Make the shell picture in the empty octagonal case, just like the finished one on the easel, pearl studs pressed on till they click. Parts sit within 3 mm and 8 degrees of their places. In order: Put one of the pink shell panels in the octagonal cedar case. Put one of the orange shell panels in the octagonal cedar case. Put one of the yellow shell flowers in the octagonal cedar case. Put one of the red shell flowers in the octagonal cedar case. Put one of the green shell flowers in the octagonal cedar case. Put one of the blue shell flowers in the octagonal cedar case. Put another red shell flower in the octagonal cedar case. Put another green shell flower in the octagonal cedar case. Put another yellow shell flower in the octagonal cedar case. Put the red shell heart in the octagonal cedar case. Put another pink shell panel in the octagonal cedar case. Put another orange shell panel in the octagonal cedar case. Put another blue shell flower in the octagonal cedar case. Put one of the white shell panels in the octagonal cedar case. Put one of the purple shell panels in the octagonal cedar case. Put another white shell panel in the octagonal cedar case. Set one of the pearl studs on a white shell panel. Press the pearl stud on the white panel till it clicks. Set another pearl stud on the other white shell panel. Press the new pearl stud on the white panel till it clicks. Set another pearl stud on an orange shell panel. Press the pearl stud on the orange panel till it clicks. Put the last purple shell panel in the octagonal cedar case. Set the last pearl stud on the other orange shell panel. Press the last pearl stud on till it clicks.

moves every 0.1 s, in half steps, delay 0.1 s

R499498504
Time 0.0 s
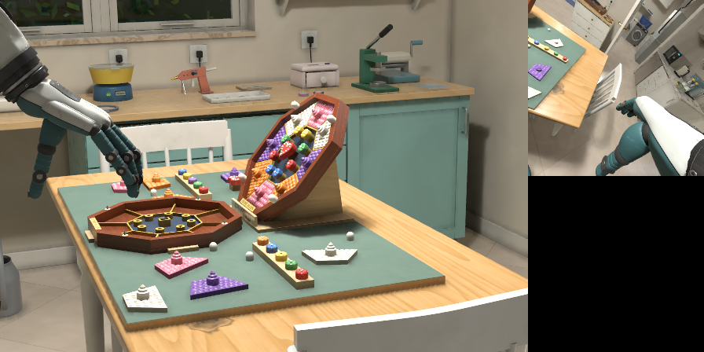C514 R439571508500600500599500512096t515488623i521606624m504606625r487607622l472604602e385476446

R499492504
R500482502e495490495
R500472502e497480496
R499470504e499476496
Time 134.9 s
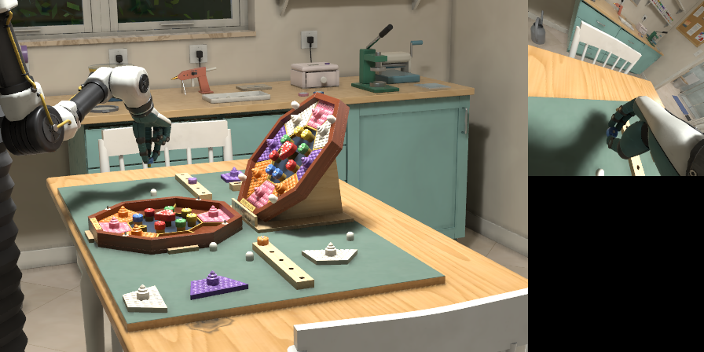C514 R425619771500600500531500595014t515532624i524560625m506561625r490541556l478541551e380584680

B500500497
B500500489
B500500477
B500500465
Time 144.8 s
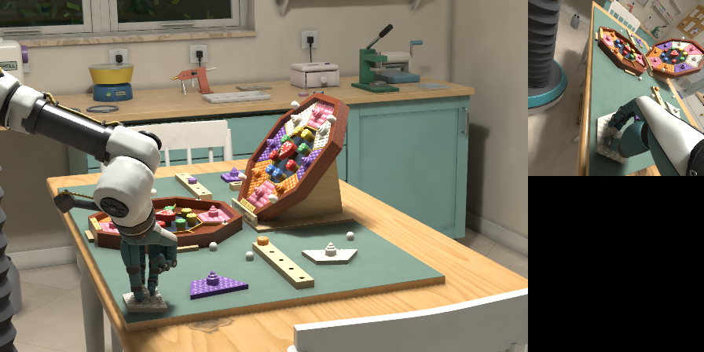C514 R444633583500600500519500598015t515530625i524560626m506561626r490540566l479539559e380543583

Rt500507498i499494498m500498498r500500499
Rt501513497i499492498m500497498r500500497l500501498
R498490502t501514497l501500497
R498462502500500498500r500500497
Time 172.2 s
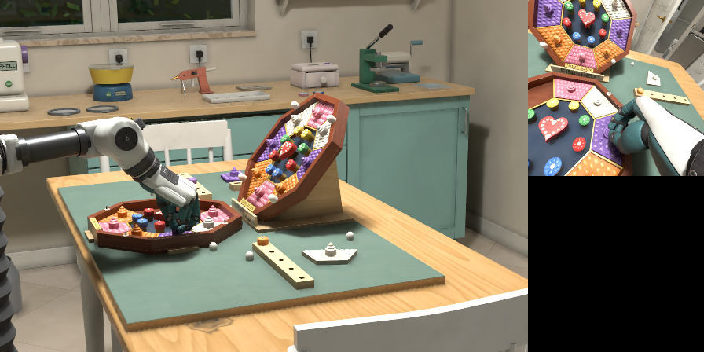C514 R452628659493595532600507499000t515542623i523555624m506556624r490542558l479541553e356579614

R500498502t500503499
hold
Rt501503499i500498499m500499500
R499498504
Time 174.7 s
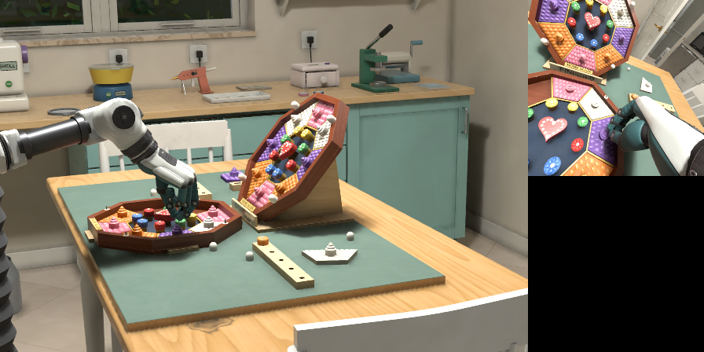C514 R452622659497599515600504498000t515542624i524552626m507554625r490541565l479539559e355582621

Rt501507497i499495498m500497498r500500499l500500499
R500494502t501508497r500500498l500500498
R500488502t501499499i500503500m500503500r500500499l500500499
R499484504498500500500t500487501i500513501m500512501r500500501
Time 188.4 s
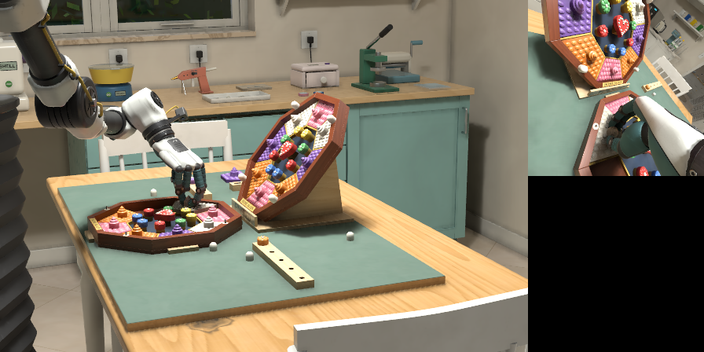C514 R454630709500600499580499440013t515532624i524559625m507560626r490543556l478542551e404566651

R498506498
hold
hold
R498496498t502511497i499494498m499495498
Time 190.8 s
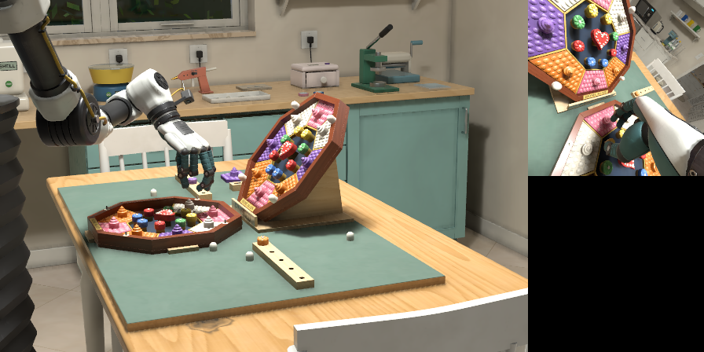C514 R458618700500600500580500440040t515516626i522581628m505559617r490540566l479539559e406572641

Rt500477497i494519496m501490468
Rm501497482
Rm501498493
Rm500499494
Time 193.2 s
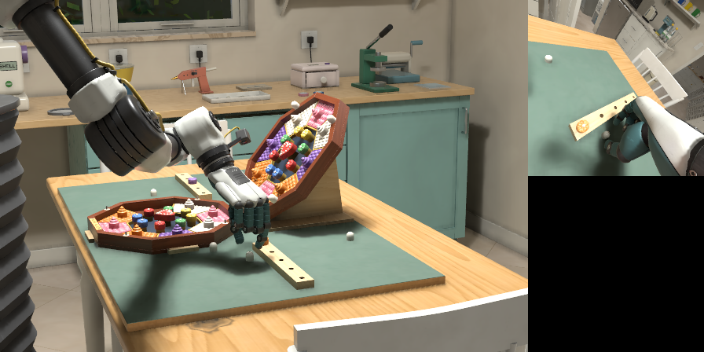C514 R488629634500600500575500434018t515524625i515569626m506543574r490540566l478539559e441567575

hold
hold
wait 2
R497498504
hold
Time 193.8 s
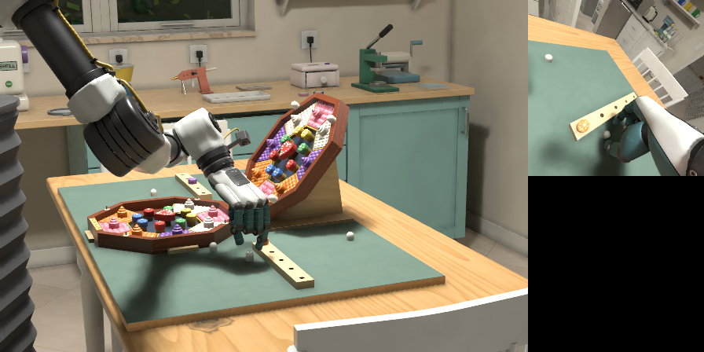C514 R487629634500600500575500434018t515524625i515570626m506543574r490540566l478539559e441568575

R499498504
hold
hold
hold
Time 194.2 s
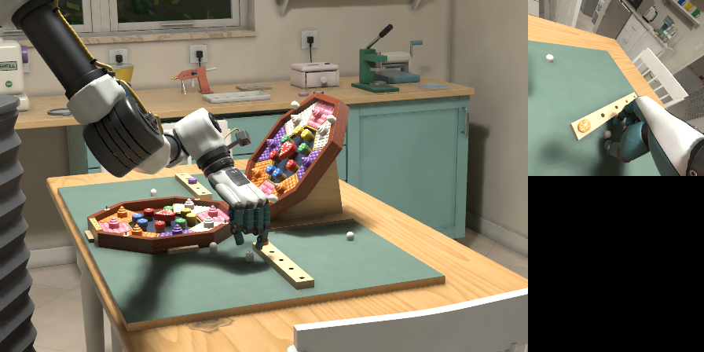C514 R488630634500600500575500434018t515524625i515570626m506543574r490540566l478539559e441568576

R496512499t500506500i500495500
R496526499
R496528501t500506500i500494500
R498518502t500505500i500494500
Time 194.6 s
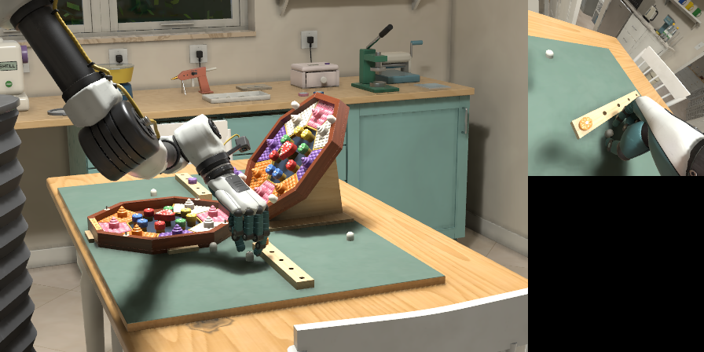C514 R487633634500600500575500434011t515528625i515566626m506543574r490540566l478539559e439569576

R500508502t500505500i501494500
Rt500505500i501494500
Rt500505500i501494500
Rt500502499i500497499
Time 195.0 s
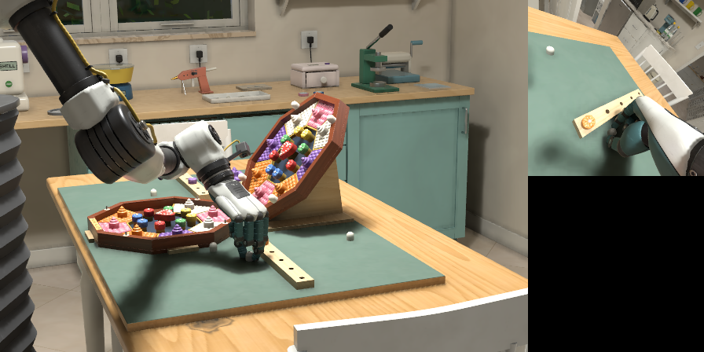C514 R487635634500600500575500434004t515533625i516560626m506543574r490540566l478539559e437571577

Rt501506497i501493497m500500499r500500499l501501499
Rt501511496i501489496m500500497r500500497l501501497
Rt501512496i502489496
R498492502m500500497r500500497
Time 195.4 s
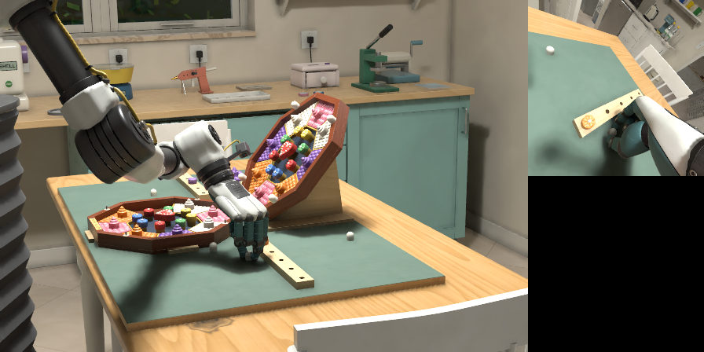C514 R487635634500600500575500434002t515533624i516558625m506544572r490540564l479540557e437571577

R498464502m500500497r500500497l500500498
R497434504m500500497l500500498
R494424515500492500500m500500497r500500497l500501498
R488432531498484502500m500500497r500500497l501501498
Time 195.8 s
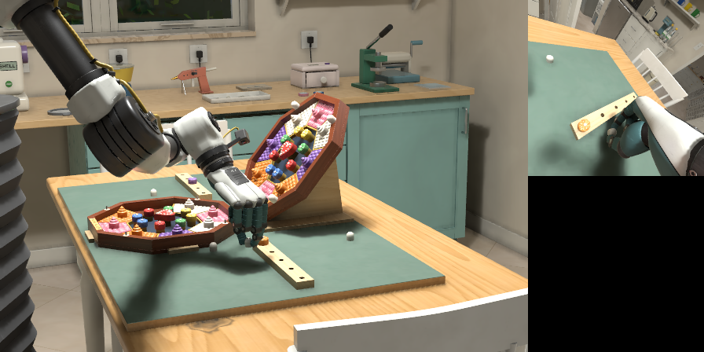C514 R487627635501600501576500435002t515533624i516558625m506544569r490540561l479540555e441568575

R481452550498474502500
R477470564500466500500t502512497m500500497r500501497l500501498
R475486569500462500500
R477494570500462500500m500500497l500501498
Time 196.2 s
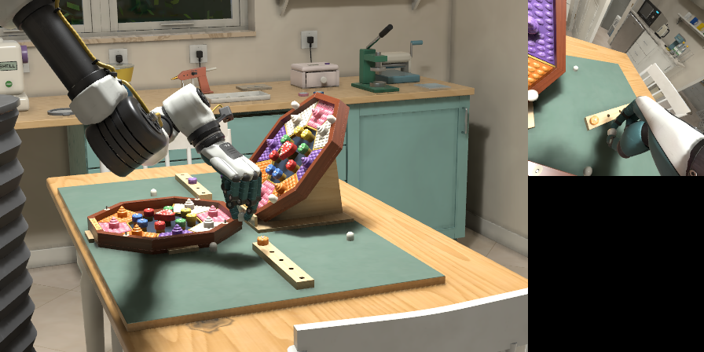C514 R483618647500600500589500454002t515534624i516558625m506544565r490541558l479541552e439570580

R477498570500462500500
R475500567500462498500m500501498r500501499l500500499
R475500567500462498500
R475506565500464500500
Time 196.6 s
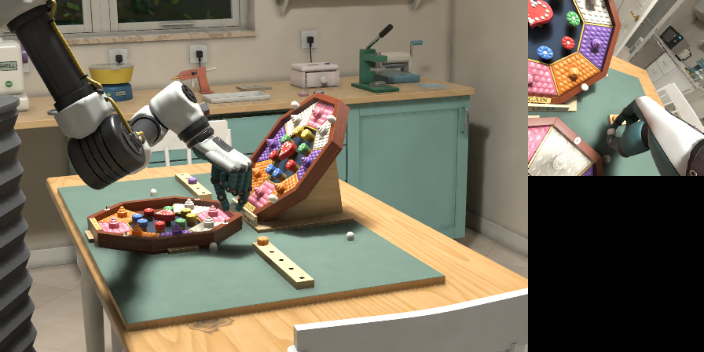C514 R479619659500600499597500476002t515534624i516558625m506544563r490541557l478542551e432576587

R478514560502468500500r499501499
R481526548502474500500
R490526527500484500500
R497518510
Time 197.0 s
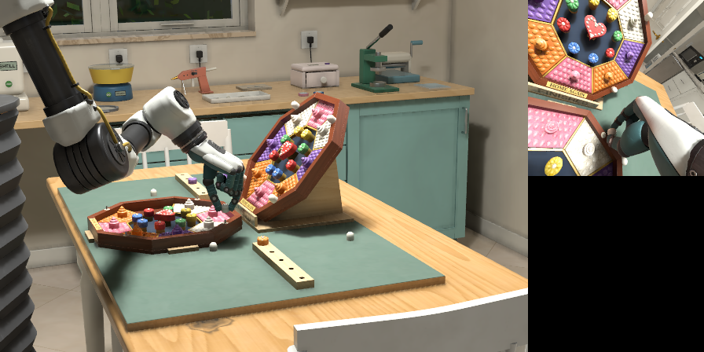C514 R475623670500600499600500498003t515534624i516558625m506545563r490542556l478541551e424580595

R498508500
hold
hold
R498498500
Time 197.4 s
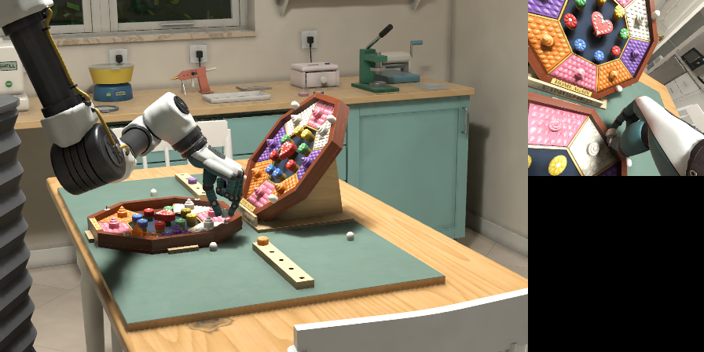C514 R475625670500600500600500498003t515534624i516558625m506545563r490542556l478541551e423581595

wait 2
R498498500
R496500497
R496506499
R498508500
R498510502
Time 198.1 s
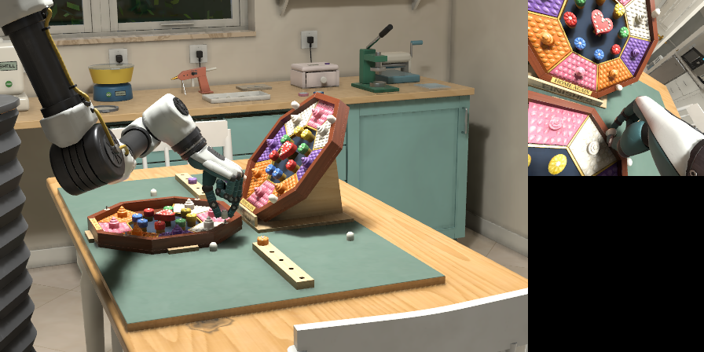C514 R475626670500600499600500498003t515534624i516558625m506545563r490542556l478541551e423581594

R498506500
R498502500
hold
hold
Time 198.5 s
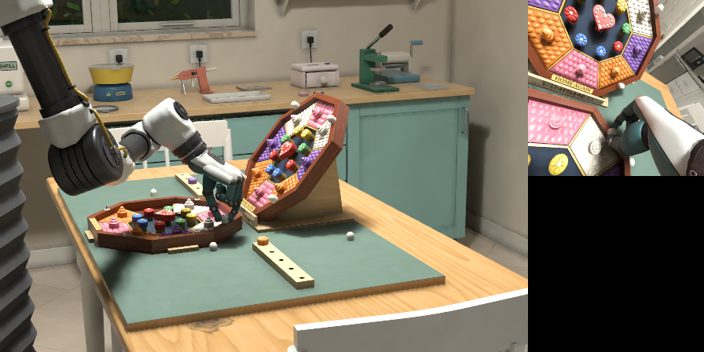C514 R475628670500600500600500498003t515534624i516559625m506545563r490542556l478541551e422581594

Rt501506498i500494498
R498496502t500501500i500499500
Rt500498500i500502500
R498492502t500496500i500504500
R500480500t500494500i500505500m500500502r500499502l500499501
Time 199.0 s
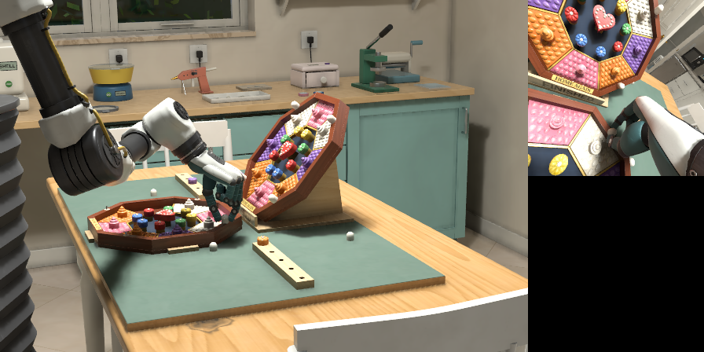C514 R475627670500600500600500498005t515533624i516561626m506545563r490542556l478541551e422581595

R502466498i499505500m500498504r500499504l500499503
R500472498t500497500m500499507r501497505
Rm500499504r500499506l501499505
Rm500500503
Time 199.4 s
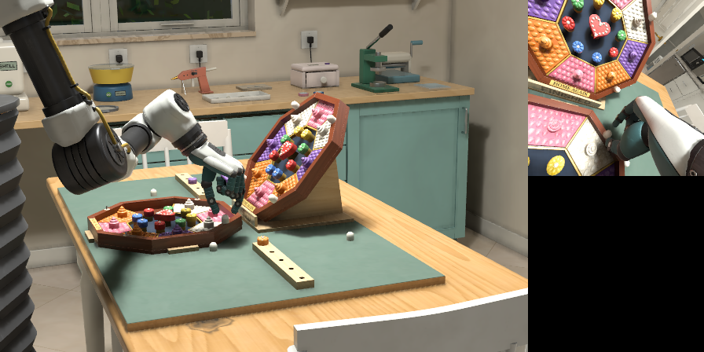C514 R475623670500600500600500498012t515528624i515566626m507543568r490540560l478540554e424580594

Ri500499500m500500502r500501503l500500503
Rr500500502l500500502
Rt500505500i500494500m500500505r500500503l500499503
R500496502r500500502
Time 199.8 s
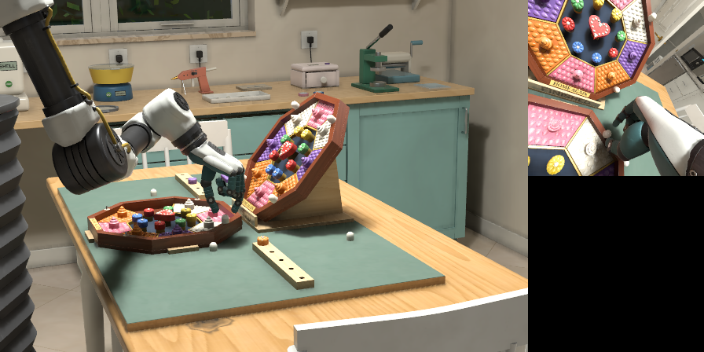C514 R475623670500600500600500498011t515528624i515565626m507543571r490540565l478540558e424580594

Rt500505500i501494500
R498496500500500498500t500504500i501494500
R498496500t500504500i501494500
Rt500504500i501494500
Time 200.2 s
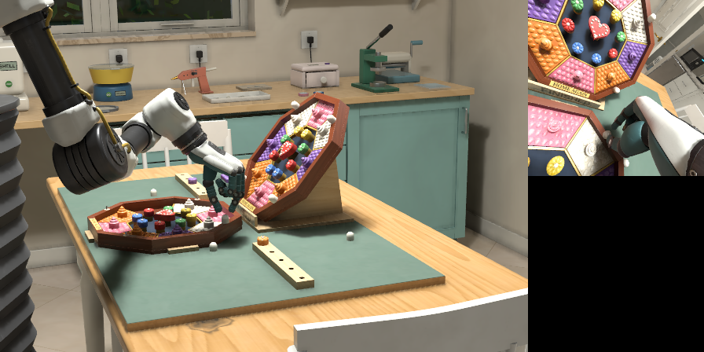C514 R475623670500600500600500498001t515534624i516557626m507543574r490540566l478539560e424580594

R498500500t500504500i501494500
R498504500t500504500i501495499
R498508500t500504500i500496499
R498510502t500505500
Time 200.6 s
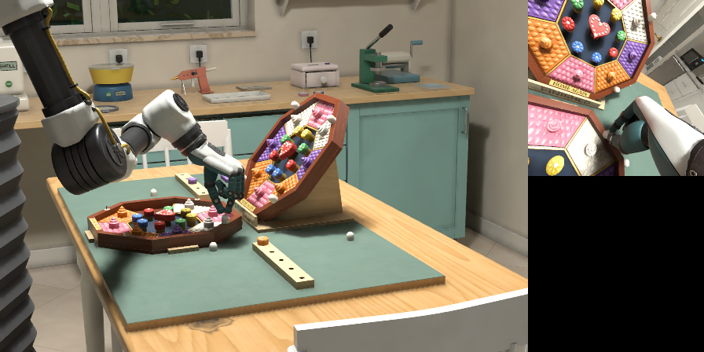C514 R476624670500600500600500498000t515538625i517551625m507543574r490540566l478539560e424580594

R498510502i500499500
R498510500t500506498i501494498m500500499l501500499
R498514500t501511496i502488496m500500497r500500497l501501498
R498518500500500502500t502516494i503484494l501501497
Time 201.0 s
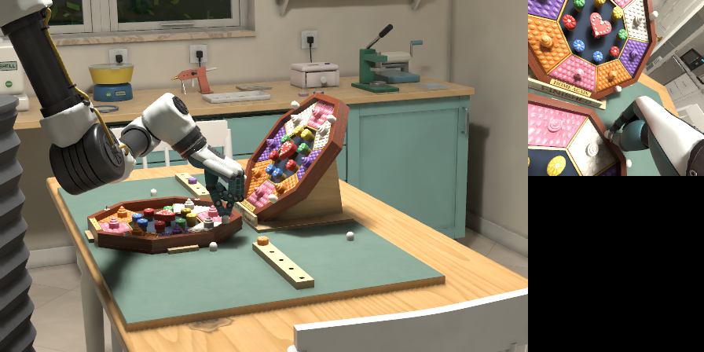C514 R476625670501600500600499498000t515540625i517551625m507543573r490540565l479539559e423581594

R498522500m500500497r500500497
R498526498t502514495i502488495m500500497r500500497l501500498
R496530497t501513496i498490496m500500497r500500497l500500498
R496534497t502509497i497494497m500500497l500500498
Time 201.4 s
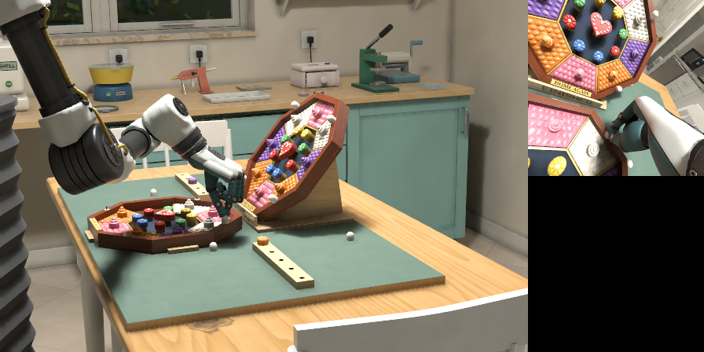C514 R476625671501600501600499498000t513540624i520549625m507543569r490540562l479540556e423581594

R497538496i498493497r500501498
R502500502500500500500t505509498m500501499l500501499
hold
hold
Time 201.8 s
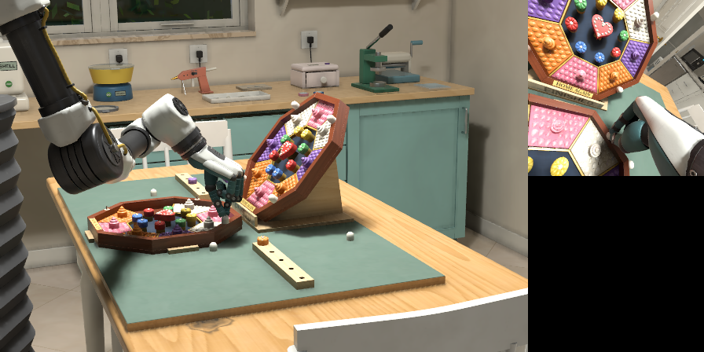C514 R476625671501600502600499499000t511538625i517547624m507544567r490541560l479540554e423581595

Rt504505499i499503501m500500503r500500502l500499502
Ri499504502m500499504r500499504l500499504
Rm500499505r500499505
R498502500t505512497i501494498
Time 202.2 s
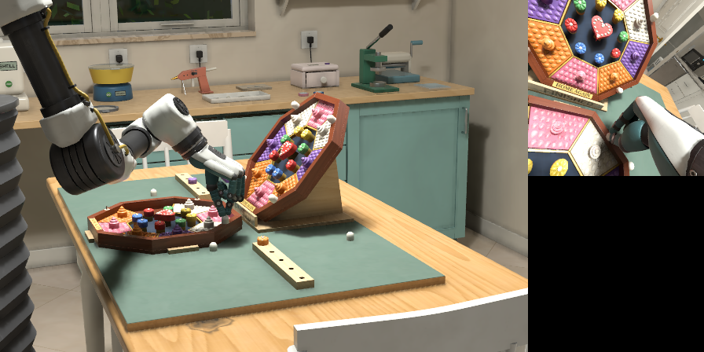C514 R476625671501600502600499499000t511539625i517550625m507543571r490540563l478540557e423581595

R498486500t505517495i502487495m500500498r500501498l501500498
R500466500t505518494i502486494r500500497
R500466502t504514496i502489496
Rt505514495i502488495m500500497r500500497l500500498
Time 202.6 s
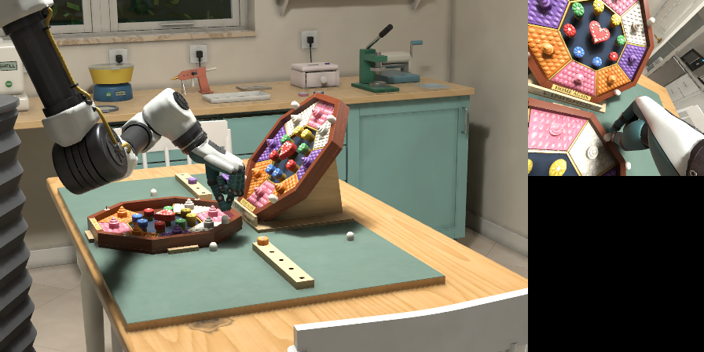C514 R476621671501600502600499499000t511542624i517550625m507543570r491540562l479540556e425580594

Rt505515495i502487495m500500497l500500498
Rt505509497i502491497m500500497r500500497l500501498
R498496500t505512496i502489496m500500497r499501498l500501498
Rt504503499i500498499m500501500r499501500l500501500
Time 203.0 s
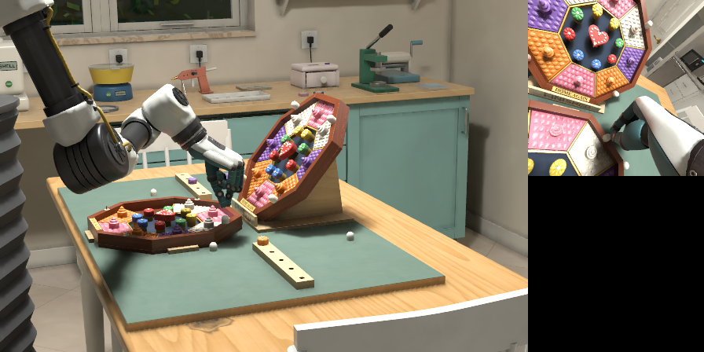C514 R476620671501600502600499499000t511542624i517549625m507543566r490541559l479540553e424580594

Rt504502500i500499500m500500503r500501503l500500502
Rt504501500i500502501m500500506r500500505l500499504
Rm500500506r500499505l501499504
Rt503505499i500499500l501499504
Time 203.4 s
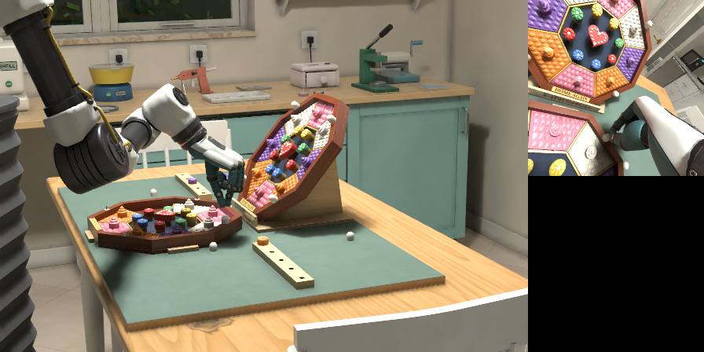C514 R476620671501600502600499499000t512540625i517552626m507543571r490541563l478540557e425580594

Rt503506498i501496498m500500501r500500501l500500501
Rm500500498r500500498l500500499
Rt502504498i500498499
Rt502502500i499502501m499500500r500500499l501500500
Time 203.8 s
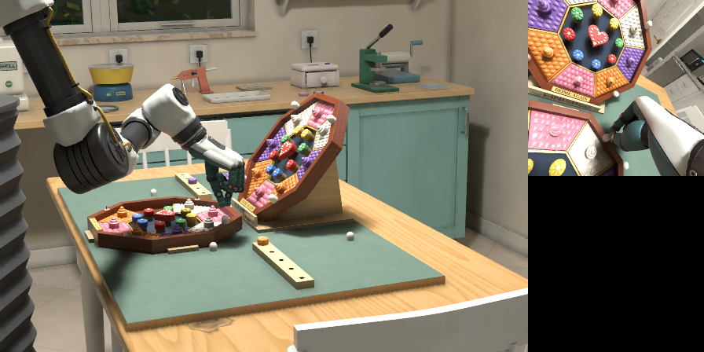C514 R476620671501600502600499499000t512540625i518549625m507544571r490541563l478540557e425580594

Rm500500502r500500502l500500501
Rt502503499m500500503l500500502
Rt502505498i501499499r500500502
Rt502505498i501498499m499500500
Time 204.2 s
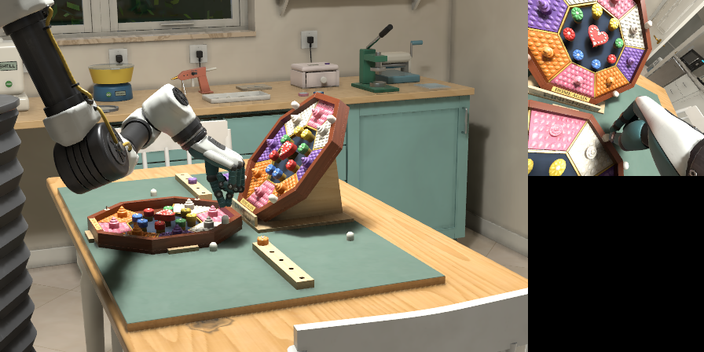C514 R476620671501600502600499499000t513540625i517551626m506544573r490540564l478539558e425580594

Rm500500498r500500499l501500499
Rt502503499i500502500m500500499r500500499
Rt502503499r499500500l501500500
Rt502503499m500500501r500500501l500500501
Rm500500501
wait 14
Rt501503499
hold
Ri500502500
Rr500500499l500500499
Rm500500499
hold
Ri500502500
hold
